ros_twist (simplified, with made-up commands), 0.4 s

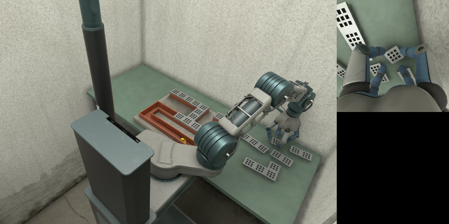R 611 -273 46, -1 1 -100, 40 -91 -1, 58, tips 0 -38 157, 38 0 157, 0 38 157, -38 0 157. Base. Camera -361 -329 857, 59 47 -66, 66 -75 6

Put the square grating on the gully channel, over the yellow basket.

twist: {linear: {x: 0.004, y: -0.005, z: -0.008}, angular: {x: 0.00, y: 0.00, z: -0.01}}
gripper: {position: 0.058}
thumb: {thumb_x: 0.000, thumb_y: 0.000, thumb_z: 0.000}
index: {index_x: 0.000, index_y: 0.000, index_z: 0.000}
middle: {middle_x: 0.000, middle_y: 0.000, middle_z: 0.000}
ring: {ring_x: 0.000, ring_y: 0.000, ring_z: 0.000}
cmd_vel: {linear: {x: 0.000, y: 0.000}, angular: {z: 0.000}}
